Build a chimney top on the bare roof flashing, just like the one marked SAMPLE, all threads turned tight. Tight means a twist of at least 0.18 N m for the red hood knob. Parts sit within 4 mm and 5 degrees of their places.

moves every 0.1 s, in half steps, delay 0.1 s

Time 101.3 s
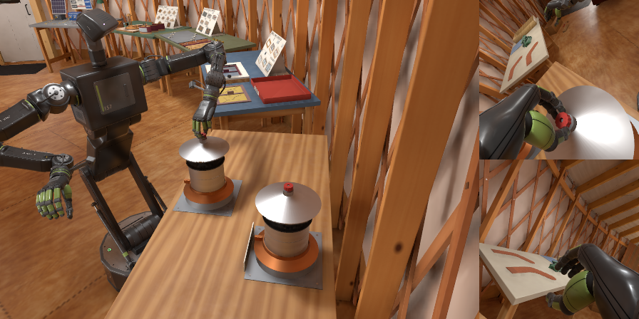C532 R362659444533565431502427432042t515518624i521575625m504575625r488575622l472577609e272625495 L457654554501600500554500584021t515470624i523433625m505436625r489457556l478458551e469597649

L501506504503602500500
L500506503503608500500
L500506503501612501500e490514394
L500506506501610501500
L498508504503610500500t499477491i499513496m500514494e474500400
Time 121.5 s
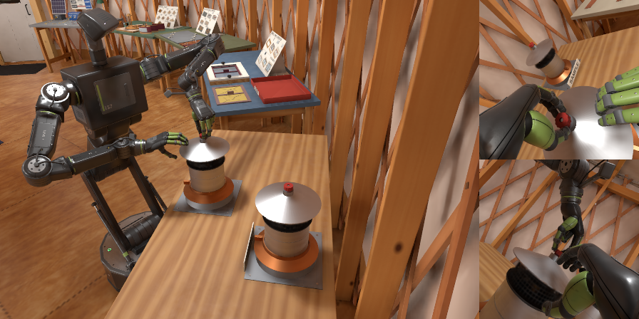C532 R432667548575564516563423514070t515504624i521589625m504589625r488590622l472591608e320651492 L457655555500600500442500582022t515470624i525433625m506433625r490458556l478459552e467588647

hold
R497508503 L499498501500534500500t502480493r500499499l500499499
R497518506 L499500501501566499500e498510535
R497522506 L499500501501574499500t502478492i497513496m500509496
R497518503 L499502501500570500500t502476491i497515496m499510496r500499500
R496516501 L500502500500566500500t502473489i497516495m499512495
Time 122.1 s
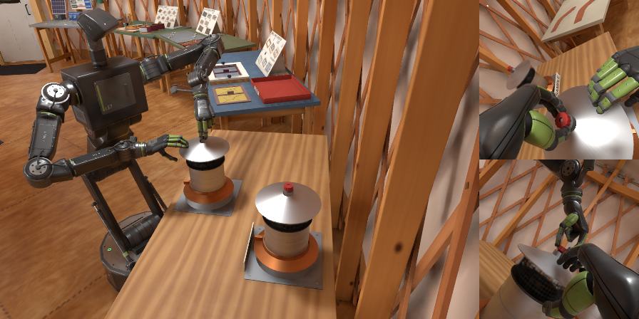C532 R432672549575564516563423514070t515504624i521589625m504589625r488590622l472591608e319655494 L457655555500600500489500599022t516470624i524433625m506434624r490457555l478458551e467590653

R494514500 L500502500500570500500t502472489i498517495e510538499
R493514498 L499504501501572499500
R494512497 L499506501501574499500
R496510498 L499506501501584499500
Ri500498500m500496501 L499506501501594499500
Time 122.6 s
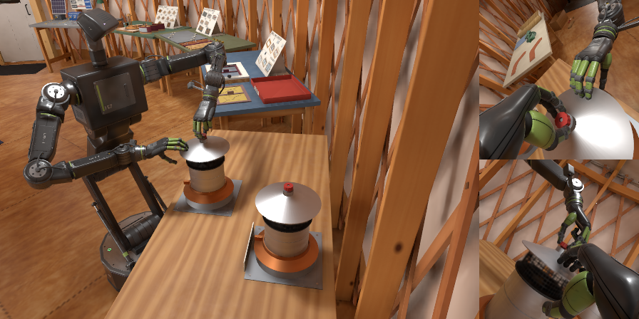C532 R431674549576564516562423514073t515504624i521592625m504594625r488590622l472591608e317658496 L457655555500600500555500584021t517469624i524433625m505434624r490457556l478458551e470600648

R499506499i500497500m500494501 L497506500501600499500e508526418
Ri500496500 L497506500503602500500
Rm499492500 L496506501503604500500t499473489m501510496e494510401
L496506501503604497500
Ri500496501m499491500 L494506503503604497500
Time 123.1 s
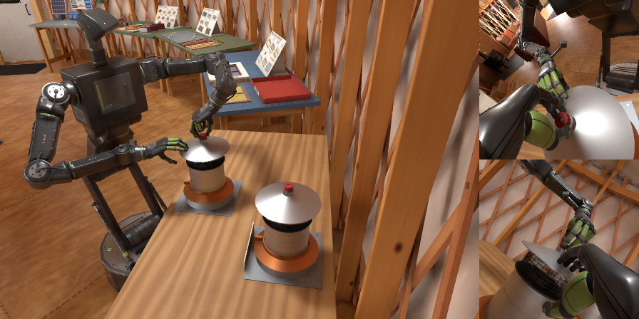C532 R431674549576563516561422514073t515504624i521591625m504594625r488590622l472591608e316658496 L457655554500600499599501514021t518469624i524433625m505434624r490457556l478458551e470604630

Rm499490500 L494506503503602497500t498475491i497515496m500509497e475498410
Rm499490500 L494506503503602497500t499488497i499506499m500504499
Ri499496500m499489500 L494506503503602497500t501500500i500499500m500499500e469478427
L496506504503572497500t500502500i501497500m500497500e476468451
Rm500489499 L498502504503530497500t499503500i500495500m500494501
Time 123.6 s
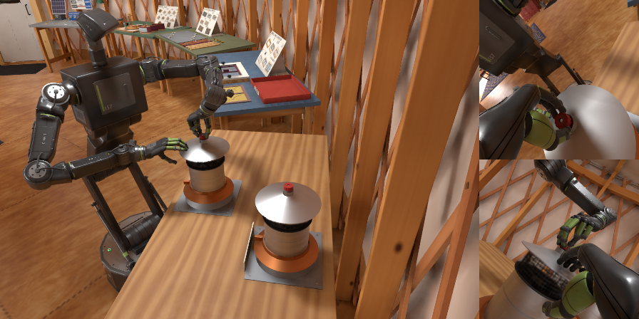C532 R431674549576563516561422514071t515504624i521589626m504592625r488590622l472591608e316658496 L456655554499600499572500430023t519472624i524433626m505435624r490457556l478458551e464602608

Rm500489499 Lt497507500i500493500m500491501r500501502l500501501
Ri500497500m500488499 L500498503501502499500t497507500i499496500m501495501r500502506l501503503
Lt497506500r500501504l501502506
Lt498502500r500503504l501501504
L501498501500468500500t499500500r500502504l500500502
